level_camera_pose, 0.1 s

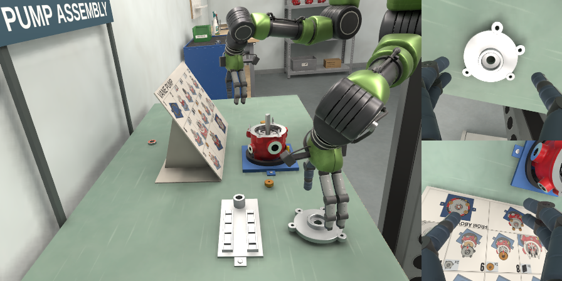R 53 308 1015, -3 99 -11, 27 -9 -96, 85, tips 0 -52 146, 12 50 147, -12 49 146. L 190 397 532, 0 100 1, -11 -1 99, 112, tips 0 65 145, 12 -64 146, -12 -64 147. Base. Camera 1319, -4 41 91, 100 9 0
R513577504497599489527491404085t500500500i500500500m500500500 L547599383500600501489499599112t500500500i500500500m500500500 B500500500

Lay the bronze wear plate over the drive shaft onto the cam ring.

R509582525499600495539495408081t500501500i500499500m500499500 L548599383
